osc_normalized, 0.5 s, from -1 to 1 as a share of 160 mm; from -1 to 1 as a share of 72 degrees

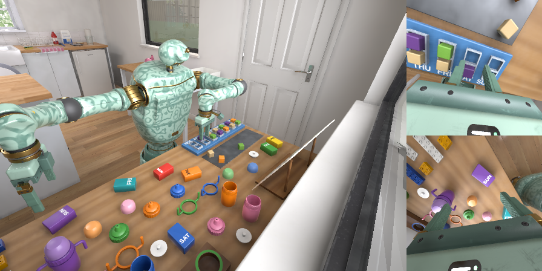R 416 -709 983, 1 0 -100, -87 49 0, 110. L 424 -27 869, 0 0 -100, 6 -100 0, 40. Base. Camera 992 -730 1411, -54 66 -51, 76 65 4

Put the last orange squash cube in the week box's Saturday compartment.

[0.000, 0.000, 0.000, 0.000, 0.000, 0.000, -1.00, 0.535, -0.166, 0.000, 0.000, 0.000, 0.254, 0.27, 0.000, 0.000, 0.000]
